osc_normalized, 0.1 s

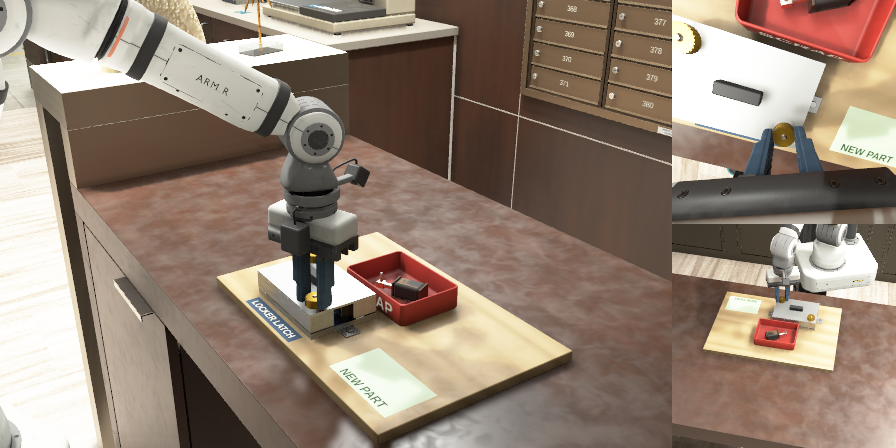R 425 -296 70, -1 1 -100, -3 -100 -1, 24. Camera -272 -832 560, 74 53 -40, 57 -82 -2

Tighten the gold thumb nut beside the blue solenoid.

[0.000, -0.002, 0.000, -0.009, 0.002, -0.362, 1.00]
